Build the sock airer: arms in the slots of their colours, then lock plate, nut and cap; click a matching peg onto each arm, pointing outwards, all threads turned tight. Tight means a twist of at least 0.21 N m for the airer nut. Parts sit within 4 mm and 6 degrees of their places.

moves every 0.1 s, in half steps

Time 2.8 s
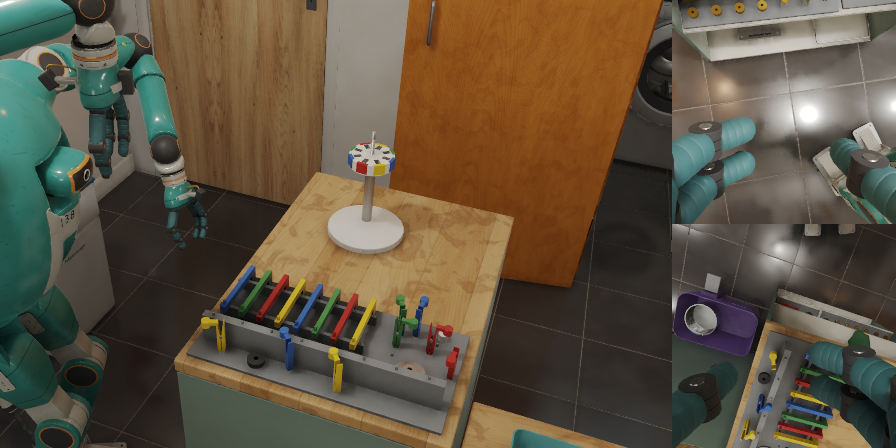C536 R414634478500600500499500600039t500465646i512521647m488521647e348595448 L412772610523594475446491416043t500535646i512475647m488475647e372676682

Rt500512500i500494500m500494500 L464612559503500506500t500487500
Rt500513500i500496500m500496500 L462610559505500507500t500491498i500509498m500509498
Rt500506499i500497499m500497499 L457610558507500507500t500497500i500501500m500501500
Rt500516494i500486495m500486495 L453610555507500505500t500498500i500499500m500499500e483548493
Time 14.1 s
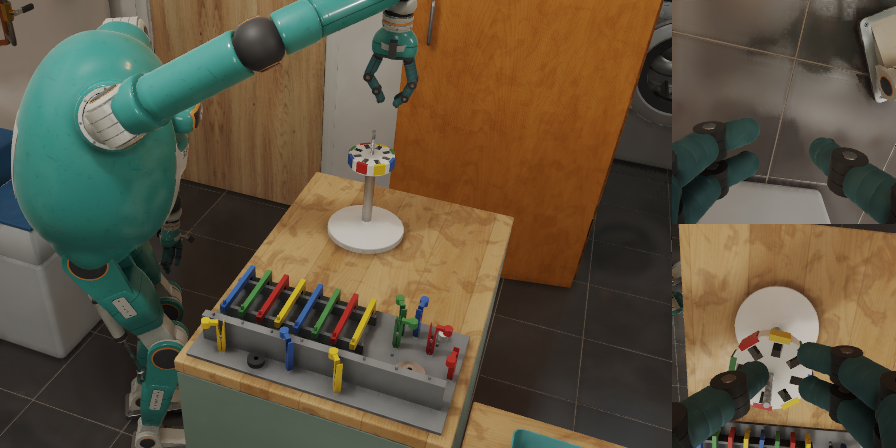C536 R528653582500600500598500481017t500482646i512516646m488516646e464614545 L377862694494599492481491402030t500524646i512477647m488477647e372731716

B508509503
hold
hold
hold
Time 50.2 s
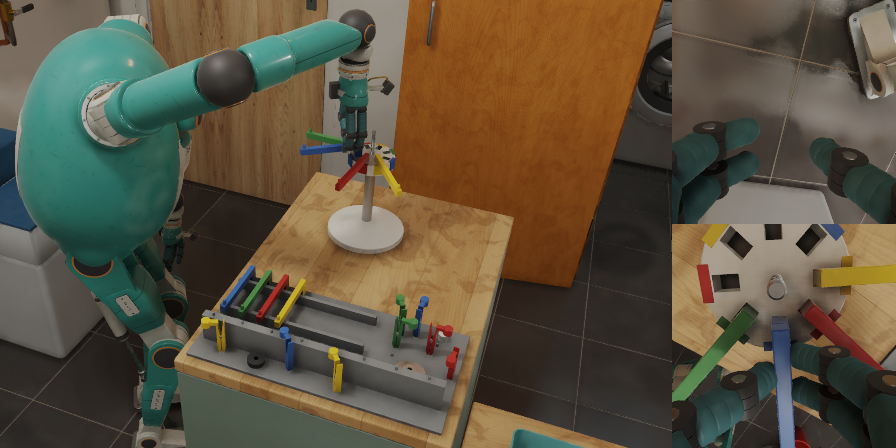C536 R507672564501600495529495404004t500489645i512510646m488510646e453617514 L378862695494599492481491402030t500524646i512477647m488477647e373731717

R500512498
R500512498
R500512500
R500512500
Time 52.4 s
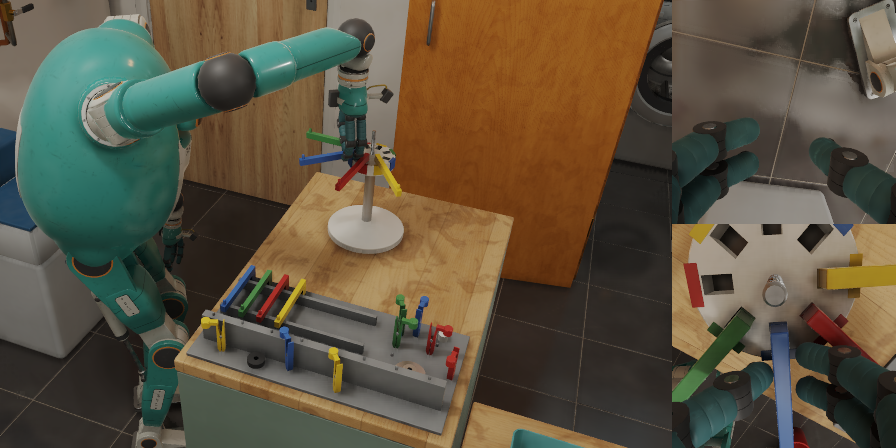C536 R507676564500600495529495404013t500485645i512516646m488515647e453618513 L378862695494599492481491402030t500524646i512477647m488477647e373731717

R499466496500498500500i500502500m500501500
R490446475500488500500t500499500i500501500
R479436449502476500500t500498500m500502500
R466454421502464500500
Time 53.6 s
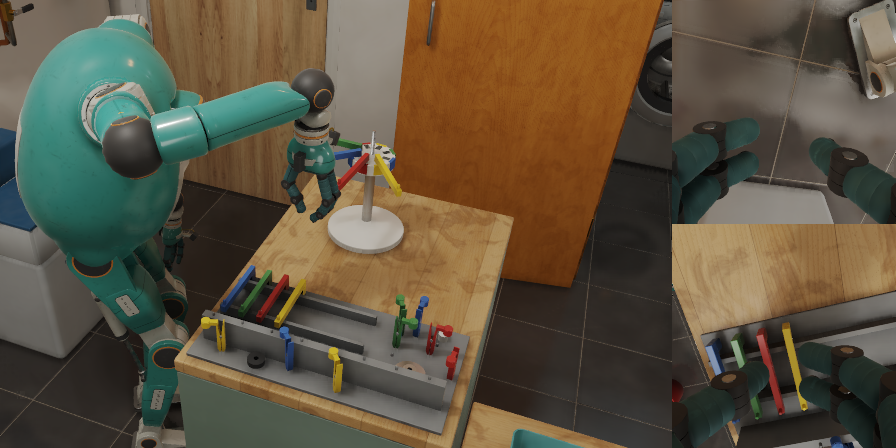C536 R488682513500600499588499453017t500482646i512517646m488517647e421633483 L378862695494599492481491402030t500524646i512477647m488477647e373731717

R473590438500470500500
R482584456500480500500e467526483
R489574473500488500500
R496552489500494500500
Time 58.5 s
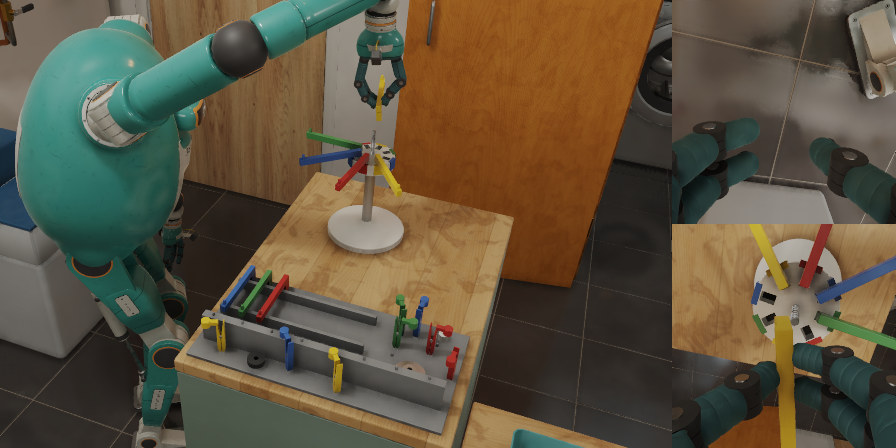C536 R523651573506600500402506519004t500490645i512511646m488511646e459611532 L378862695494599492481491402030t500524646i512477647m488477647e373731718

R530570545502562522500
R514578520500530510500
R502566502
R500546498
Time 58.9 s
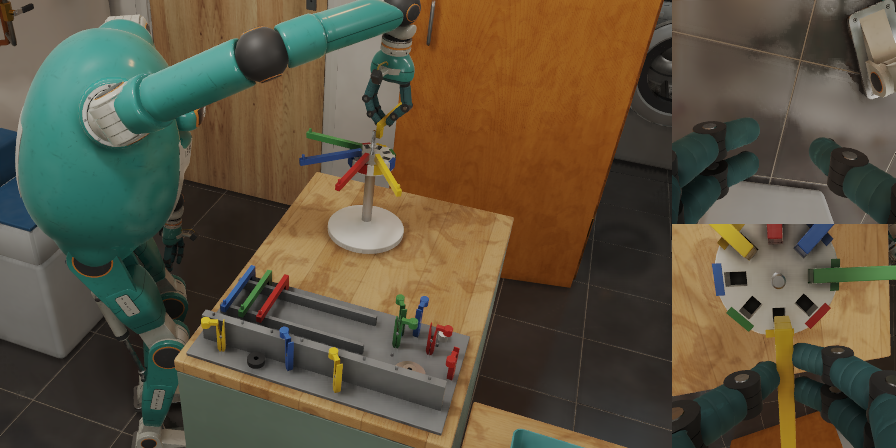C536 R526667580496600500411497546004t500490645i512511646m488511646e465617539 L378862695494599492481491402030t500524646i512477647m488477647e373731718

R500524500
hold
hold
hold
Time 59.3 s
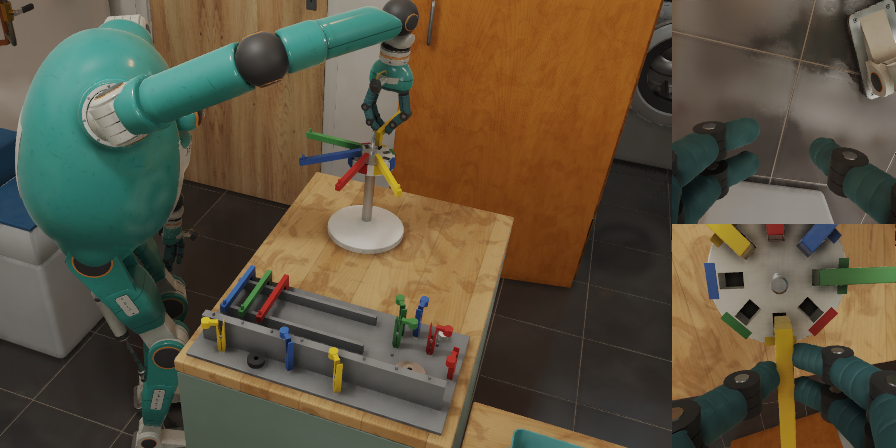C536 R526670580497600500411497546004t500490645i512511646m488511646e466618538 L378862695494599492481491402030t500524646i512477647m488477647e373731718

R500500498502500500500
R502504500
R504508499502500502500
R502510500502500502500
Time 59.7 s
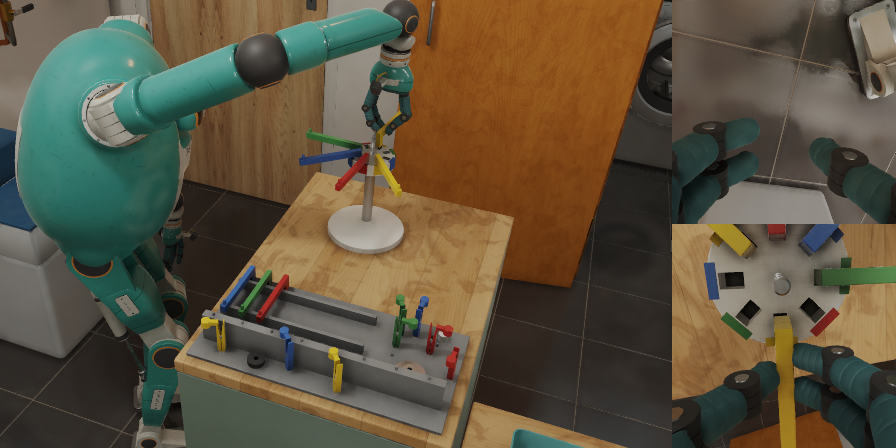C536 R527671579496600502411496546004t500490645i512511646m488511646e466619537 L378862695494599492481491402030t500524646i512477647m488477647e373731718

R500510500
R500510500
R500510500e498496500
R500512500
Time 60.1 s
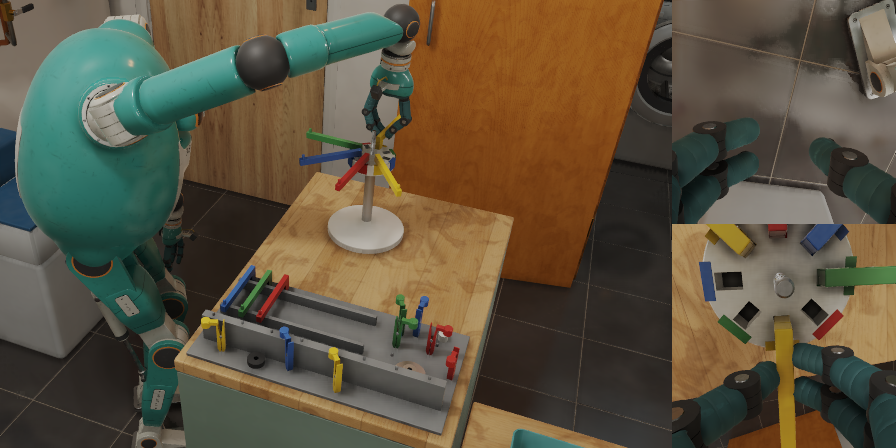C536 R527673579496600502411495546004t500490645i512511646m488511646e466619537 L378862695494599492481491402030t500524646i512477647m488477647e373731718

R500510500
R500510500t500519491i500483493
R500512500
R500510500
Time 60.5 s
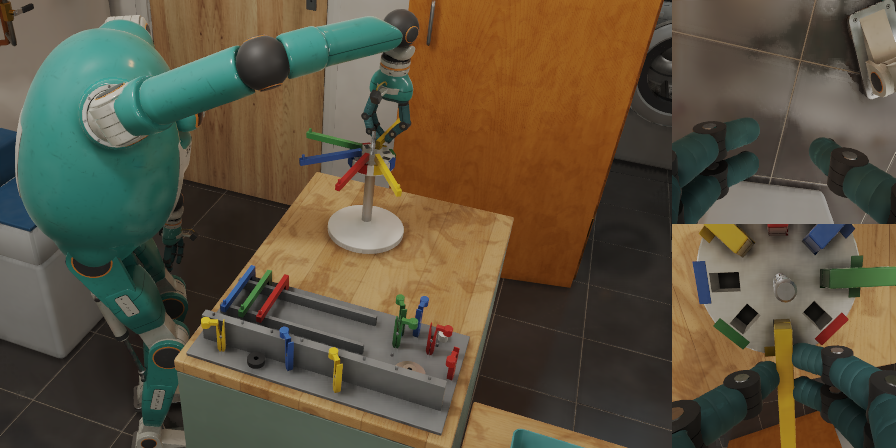C536 R526675579496600502411495545004t500490645i512511646m488511646e466620537 L378862695494599492481491402030t500524646i512477647m488477647e373731718

R500508500
hold
hold
hold
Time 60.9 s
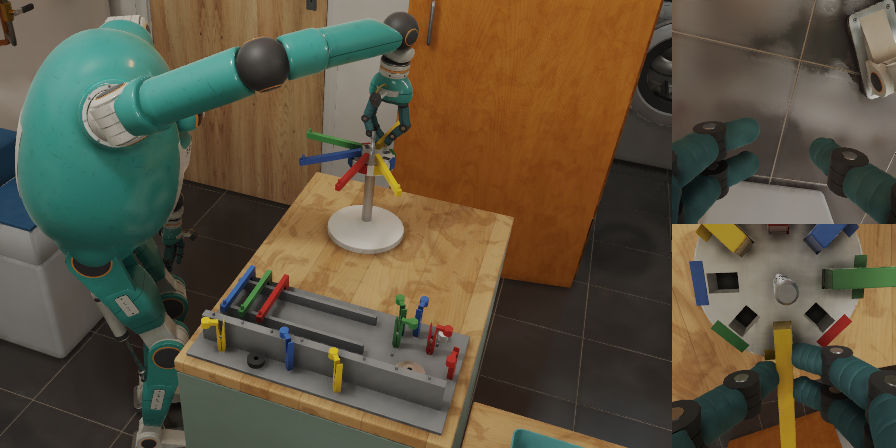C536 R526676579496600502411496546004t500490645i512511646m488511646e466620536 L378862695494599492481491402030t500524646i512477647m488477647e373731718

hold
R500502500
hold
hold
R500504500t500510496i500491497m500491497
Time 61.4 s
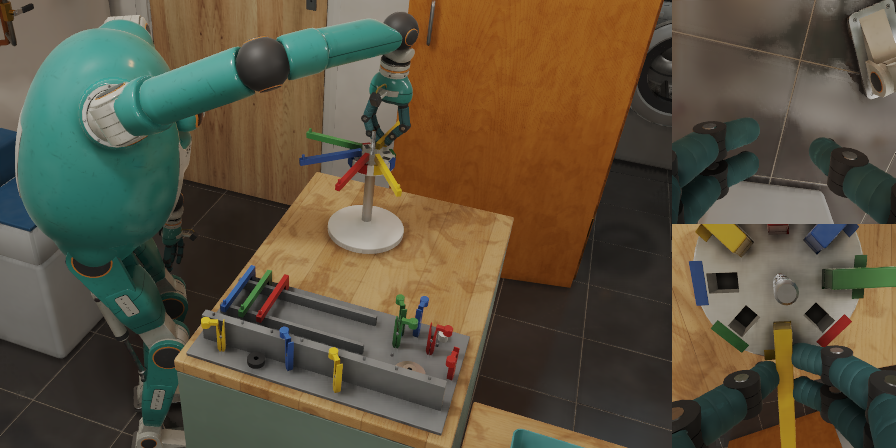C536 R526676579496600502411496546004t500490645i512511646m488511646e466620536 L378862695494599492481491402030t500524646i512477647m488477647e373731718

Rt500500501i500499500m500499500
Rt500498500i500501500m500501500
Rt500497500i500503500m500503500
Rt500497499i500504499m500504499
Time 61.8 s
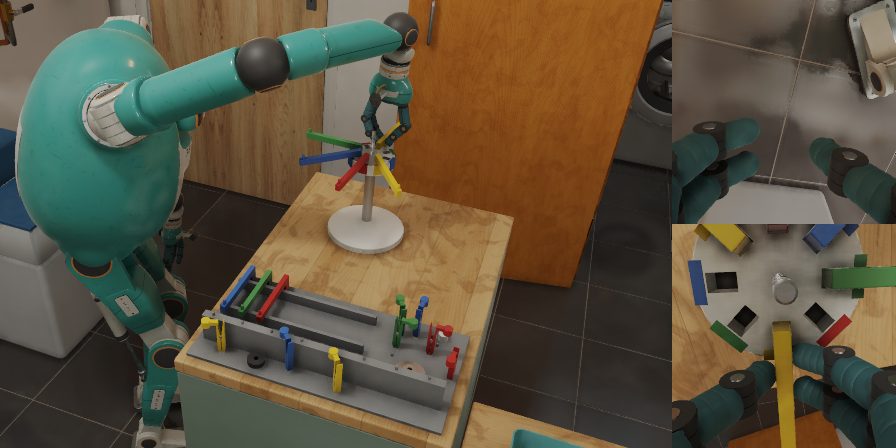C536 R526677580496600502411496546009t500487646i512512646m488513647e466620536 L378862695494599492481491402030t500524646i512477647m488477647e373731718

Rt500497499i500505500
Ri500505501
Ri500505501
Rt500499500
Ri500504501
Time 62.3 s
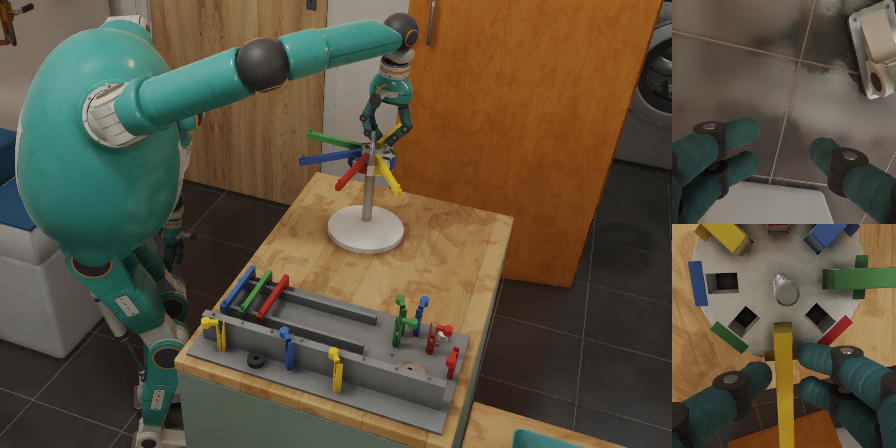C536 R526677579496600502411495546015t500484645i512516646m488516646e466620536 L378862695494599492481491402030t500524646i512477647m488477647e373731718

R500490500
R500474500i500503501
R497444496500494500500t500499500i500499500
R490412488500482500500
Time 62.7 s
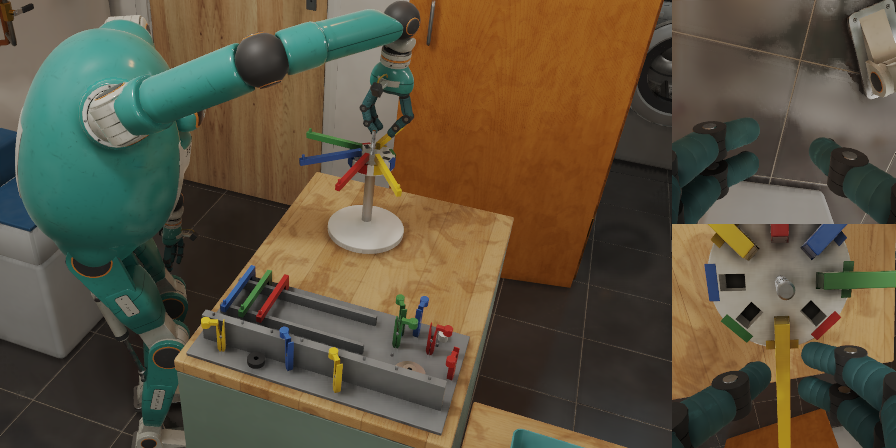C536 R526668579496600502410495543016t500483645i512518647m488516646e466618537 L378862695494599492481491402030t500524646i512477647m488477647e373731718

R476406470502460498500i500498500
R460422446502430498500
R447454430500408498500
R444482424500400498500e458494420
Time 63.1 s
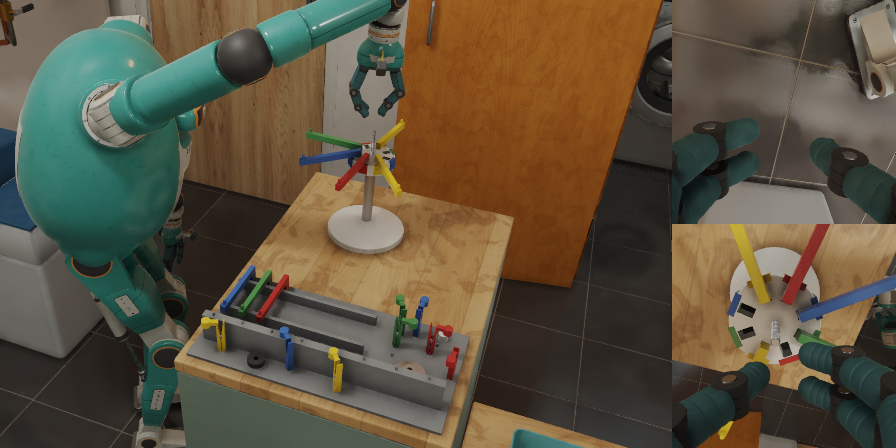C536 R517654567497600500401497490016t500483645i512517647m488516646e459613529 L378862695494599492481491402030t500524646i512477647m488477647e373731718

R444504424500398498500
R444516424500396498500
R444530423500396498500
R444536423502396498500
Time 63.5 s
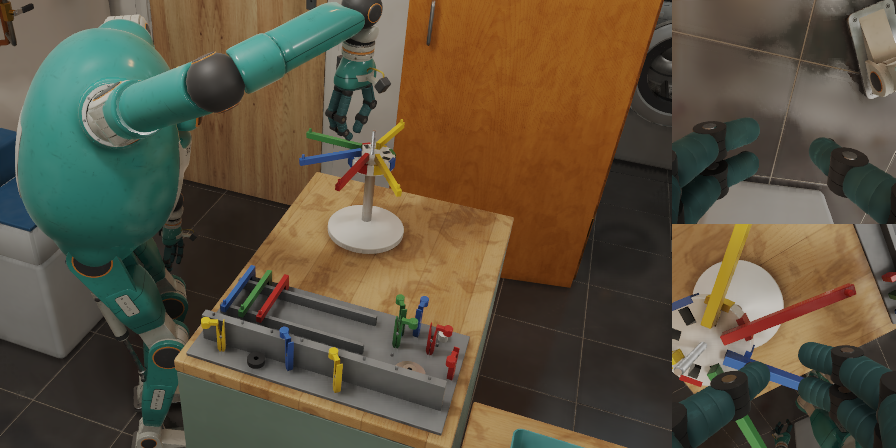C536 R506658550499600498435498424016t500483645i512517647m488516646e449617509 L378862695494599492481491402030t500524646i512477647m488477647e373731718

R442542425502398500500
R442548425500398500500e437536430
R444554424500398500500e430534435
R444560424502396500500
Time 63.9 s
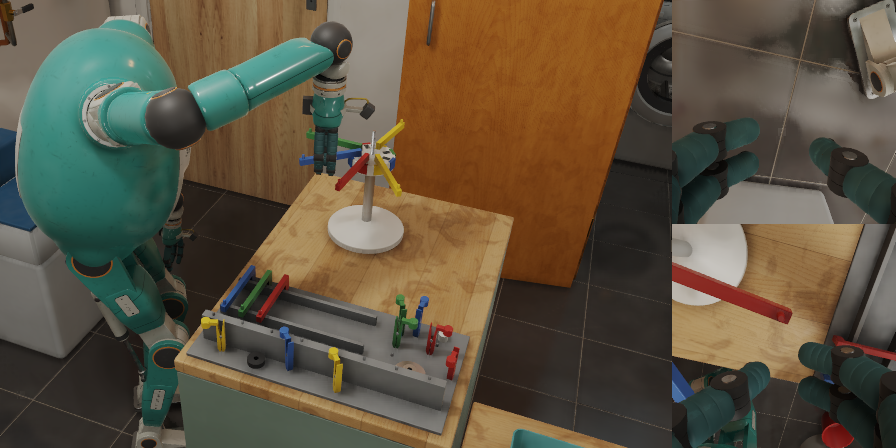C536 R494669533500600498505498400016t500483645i512517647m488516646e436625493 L378862695494599492481491402030t500524646i512477647m488477647e373731718

R444564424502396500500
R444574424500398500500
R445578426500400500500
R447584430500404502500
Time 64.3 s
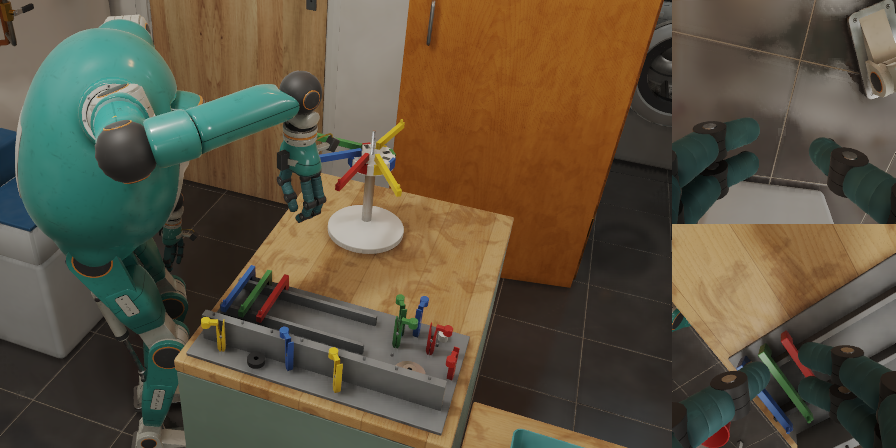C536 R482685517501600499571499430016t500483645i512517647m488516646e418634482 L378862695494599492481491402030t500524646i512477647m488477647e373731718

R455584439500416502500
R467578453502436500500e449524487
R479562471500458500500e468518491
R490542488500478500500
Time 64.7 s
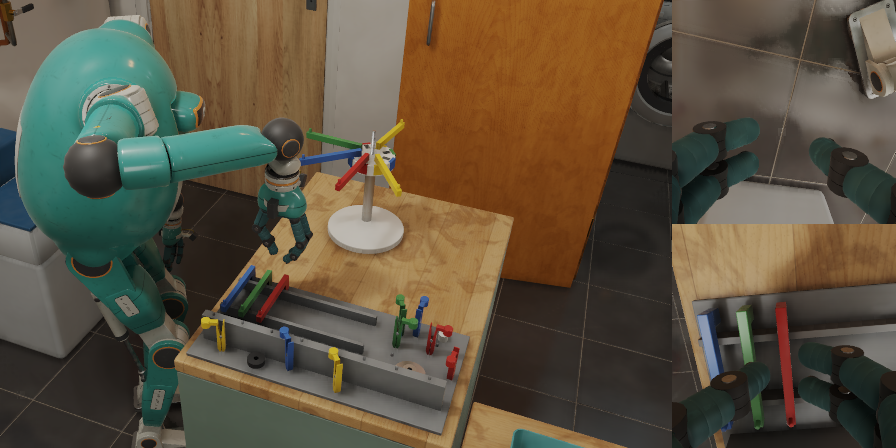C536 R476700508500600500594500465016t500483645i512517647m488516646e407639479 L378862695494599492481491402030t500524646i512477647m488477647e373731718

R497522494
R500510498
hold
hold
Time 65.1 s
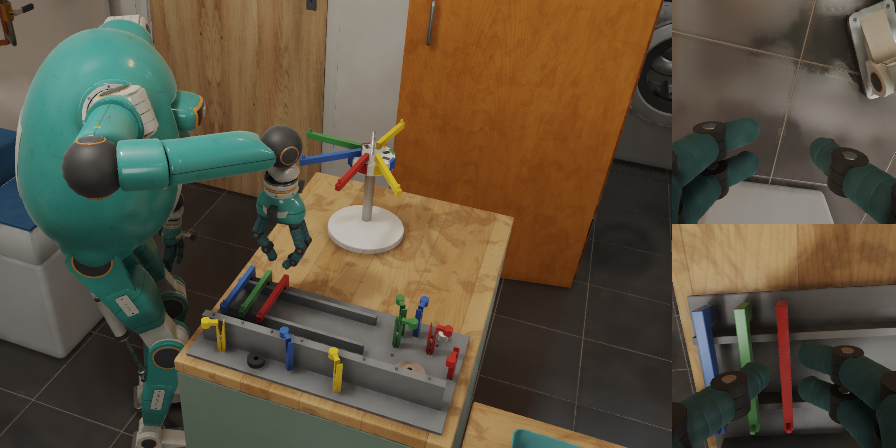C536 R476702508500600500594500466016t500483645i512517647m488516646e406639478 L378862695494599492481491402030t500524646i512477647m488477647e373731718

R500518500
R500536502
R500550502
R502554500
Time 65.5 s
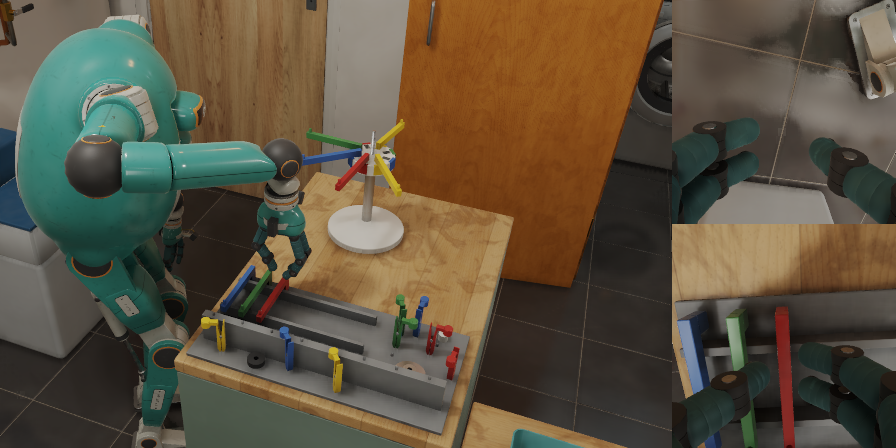C536 R476710508500600500594500466016t500483645i512517647m488516646e407639479 L378862695494599492481491402030t500524646i512477647m488477647e373731718

R500550500
R500540500t500503500i500496500m500497500
R500528500t500504500i500495500m500496500
R500516500i500495500
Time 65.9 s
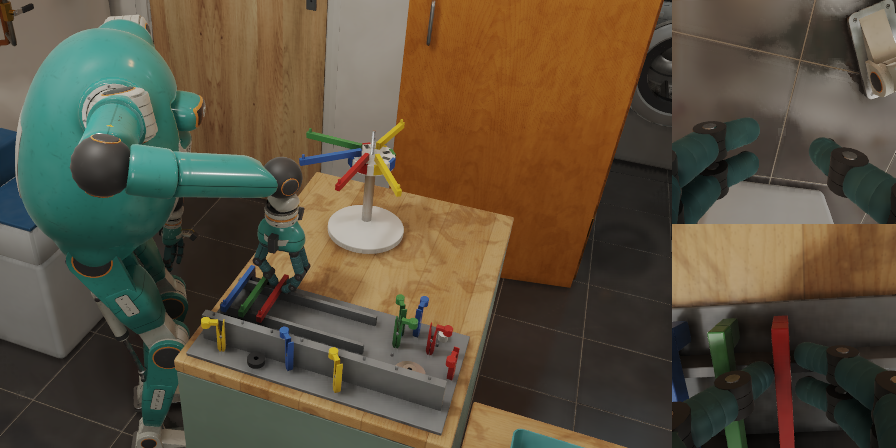C536 R476718508500600500594500466011t500486645i512513647m488513646e410639479 L378862695494599492481491402030t500524646i512477647m488477647e373731718

R500506500t500504500i500495500m500496500
R500502500t500504500i500495500m500496500
Rt500499500i500499500m500496500
Rt500504498i500496498m500498499
Rt500512494i500491495m500492496
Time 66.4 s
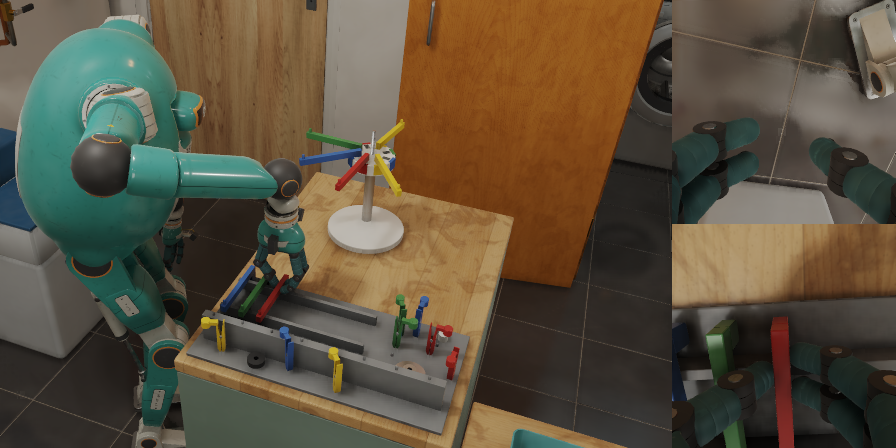C536 R476719508500600500594500466007t500487645i512511647m488511646e410639479 L378862695494599492481491402030t500524646i512477647m488477647e373731718

Rt500520490i500485493m500487494
R500498500t500520490i500485493m500486493
R500484500
R500464500
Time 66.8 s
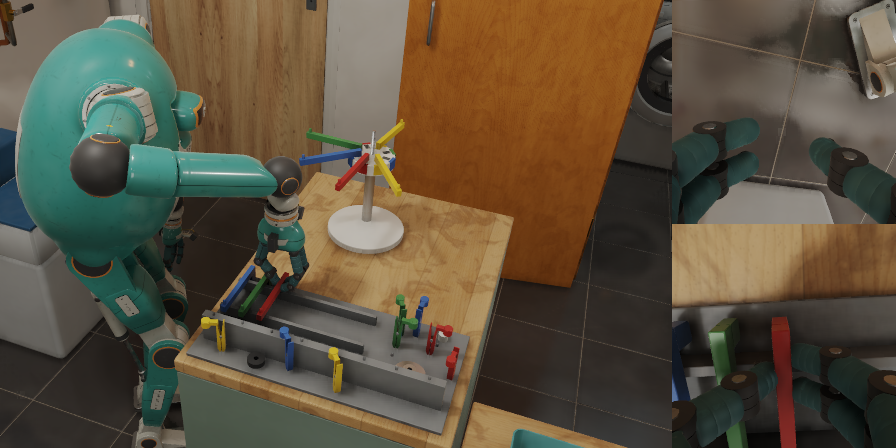C536 R476716508500600500594500466004t500489644i512510646m488510646e409639479 L378862695494599492481491402030t500524646i512477647m488477647e373731718

R500432500
R500404502498500498500
R504388510497508494500e489506498
R509386519494518489500
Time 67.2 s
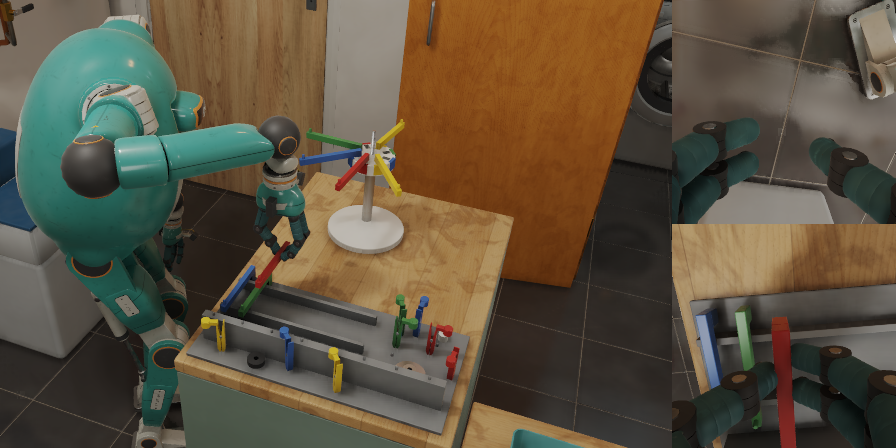C536 R477696509504600498592496462004t500489644i512510646m488510646e406639478 L378862695494599492481491402030t500524646i512477647m488477647e373731718

R518390531496530487500
R524396545498544486500
R533404559502558486500
R538412568505568485500
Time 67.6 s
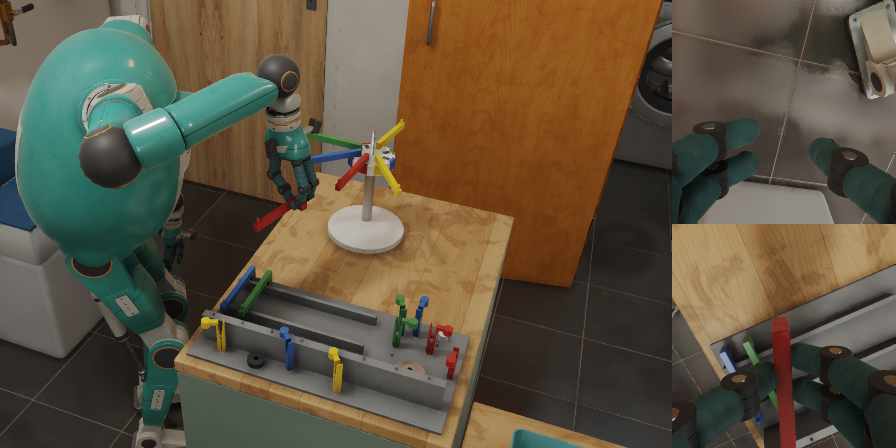C536 R482674520514599495572486432004t500489644i512510646m488510646e413636480 L378862695494599492481491402030t500524646i512477647m488477647e373731718

R544420576510576486500
R549428583514582487500
R552438588517588491500e577452547
R554446590519592493500e575446558
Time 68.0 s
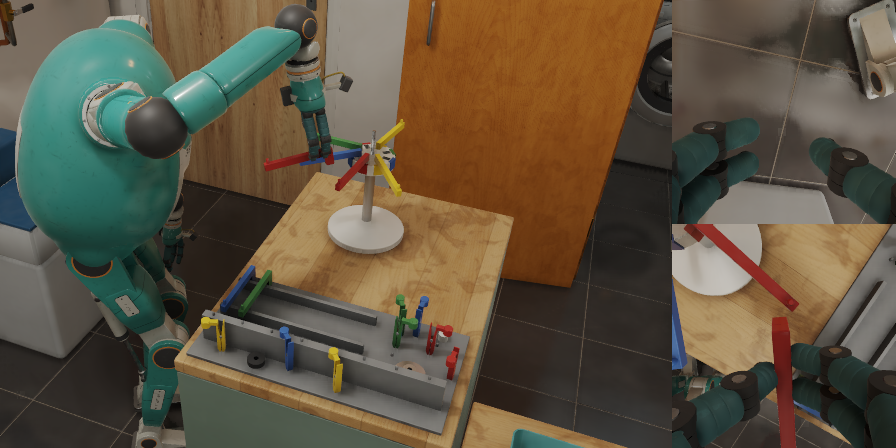C536 R492659538519598495519491402004t500489644i512510646m488510646e429627489 L378862695494599492481491402030t500524646i512477647m488477647e373731718

R555454592521594494500
R555464594522596498500
R557470594521596502500
R559478595519596507500
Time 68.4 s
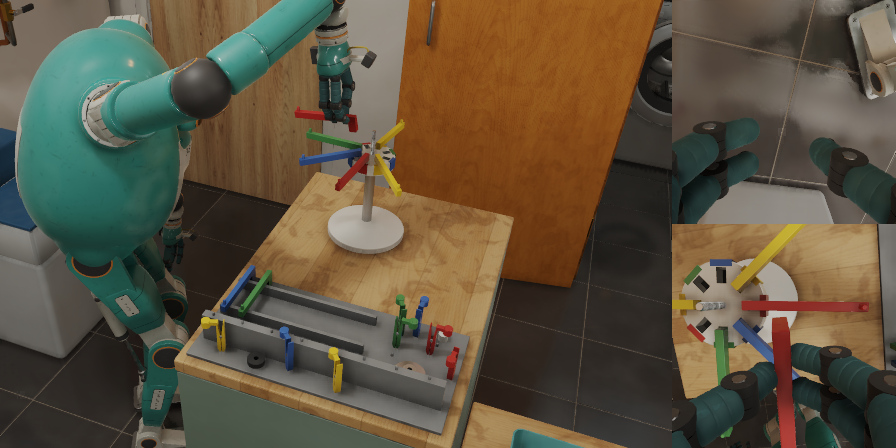C536 R504651559516599497451506413004t500489644i512510646m488510646e445617504 L378862695494599492481491402030t500524646i512477647m488477647e373731718

R557490596518596511500e563468595
R555506592515594516500e560476599
R548532579508582521500
R541564562501566526500
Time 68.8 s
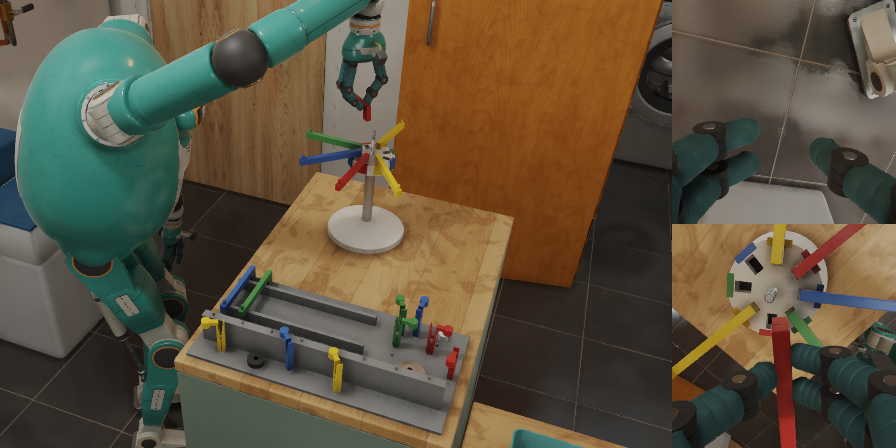C536 R514655577501600499408501460004t500489644i512510646m488510646e458613526 L378862695494599492481491402030t500524646i512477647m488477647e373731717

R524574534499538518500
R508572511
R500552498
R500532498
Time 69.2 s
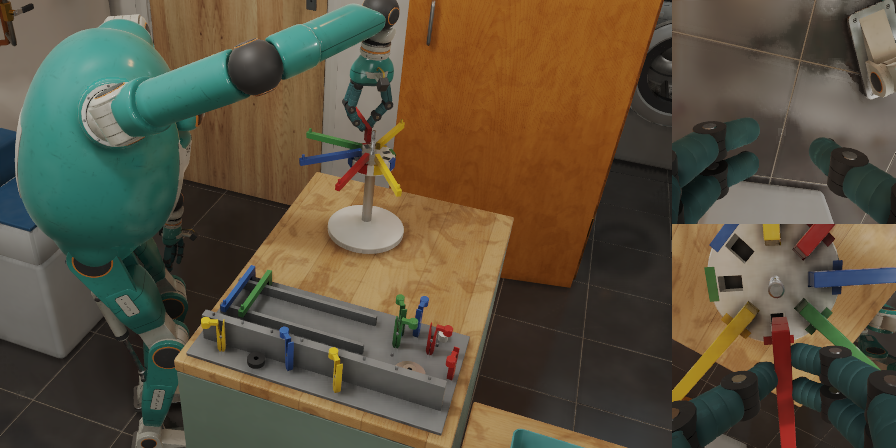C536 R516669580495600499405495471004t500489644i512510646m488510646e464619530 L378862695494599492481491402030t500524646i512477647m488477647e373731718

R500516500
hold
hold
hold
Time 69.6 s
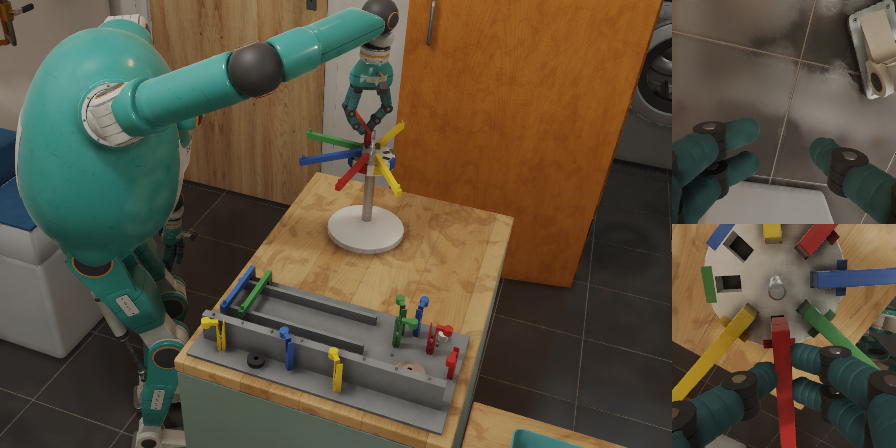C536 R516670580496600499405495470004t500489644i512510646m488510646e464619530 L378862695494599492481491402030t500524646i512477647m488477647e373731718

hold
hold
R500504502500502500500
R501506504
R500510502500502498500
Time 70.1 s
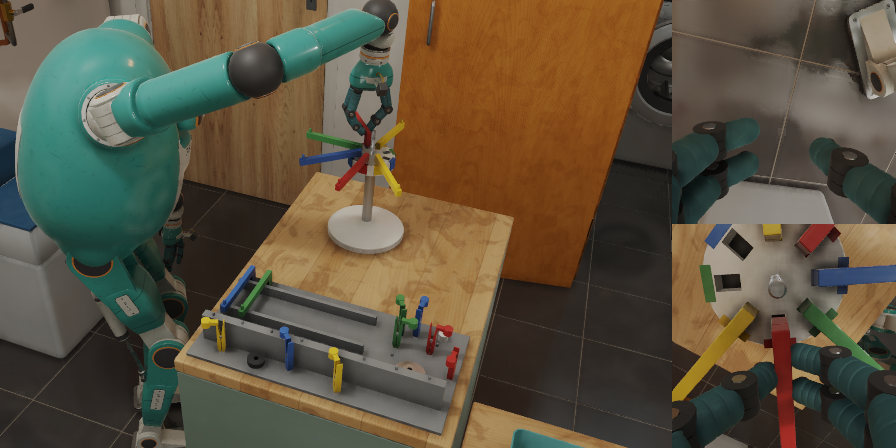C536 R516671581496600499404496471004t500489644i512510646m488510646e464620530 L378862695494599492481491402030t500524646i512477647m488477647e373731718

R500510500
R500510500
R500510500
R500512500
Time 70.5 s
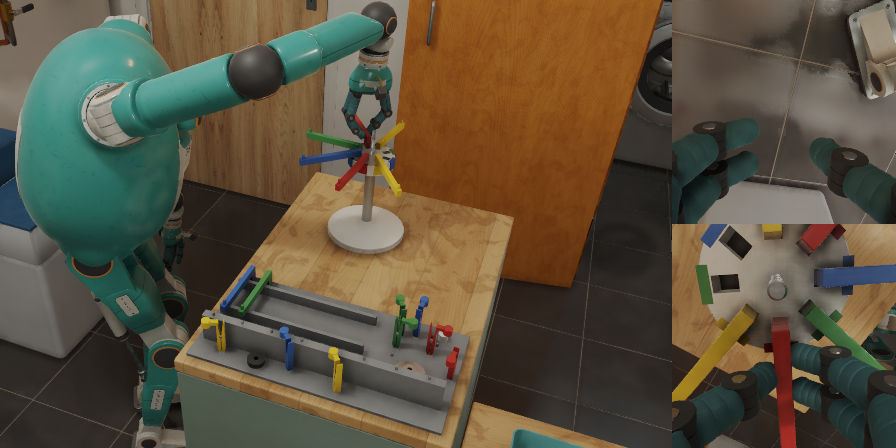C536 R516673580497600499404496472004t500489644i512510646m488510646e464620529 L378862695494599492481491402030t500524646i512477647m488477647e373731718

R500512500
R500512500
R500510500
R500510500
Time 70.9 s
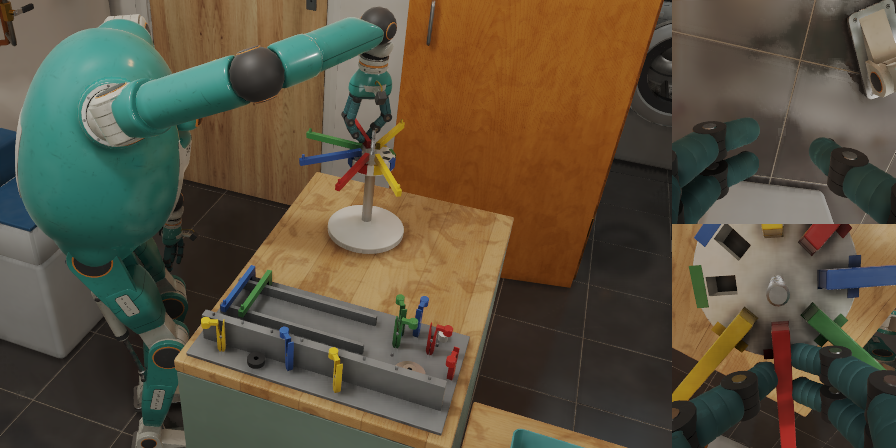C536 R516676580497600499404496472004t500489644i512510646m488510646e464621529 L378862695494599492481491402030t500524646i512477647m488477647e373731718

R500508500
R500506500
hold
hold
Rt500514494i500489495m500489495
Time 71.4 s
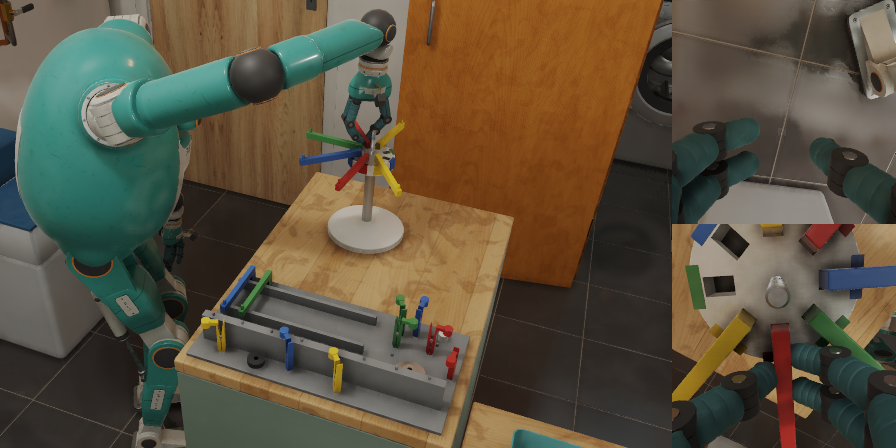C536 R516676580497600499404496472004t500489644i512510646m488510646e464622528 L378862695494599492481491402030t500524646i512477647m488477647e373731718

Rt500505498i500496498m500496498
Rt500499500i500501500m500501500
Rt500498500i500502500m500502500
Rt500497500i500503500m500503500
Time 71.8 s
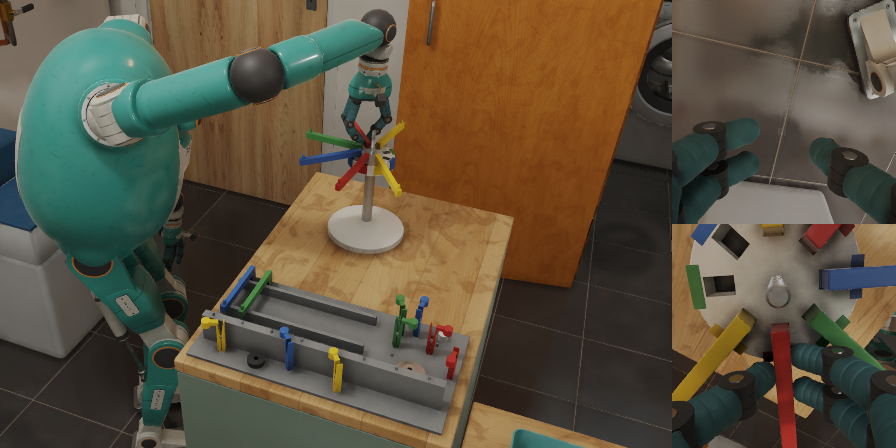C536 R516676581497600499404496472008t500487645i512511646m488512646e464622528 L378862695494599492481491402030t500524646i512477647m488477647e373731718

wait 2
Ri500502501
hold
Ri500502501
R500498500
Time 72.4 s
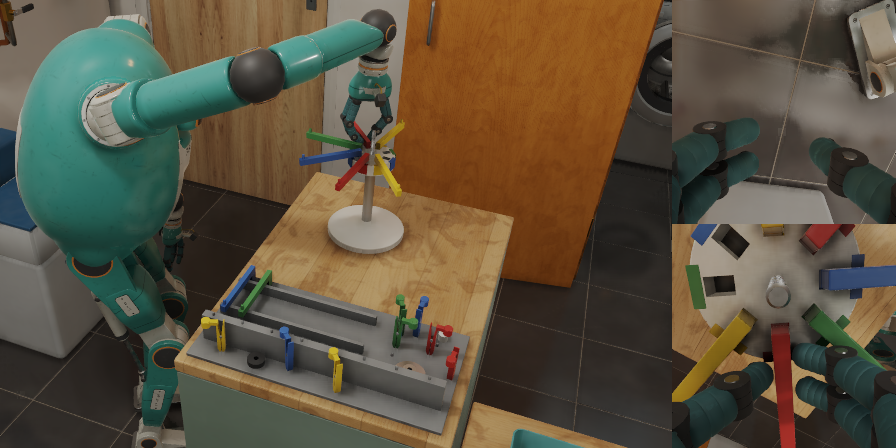C536 R516676581497600499404496472012t500485645i512513646m488514646e464622528 L378862695494599492481491402030t500524646i512477647m488477647e373731718

R500484500i500503500
R497466496500496500500i500502500
R479448475500472500500t500499500m500501500
R461444450500446500500t500498500i500501500m500502500e463478454
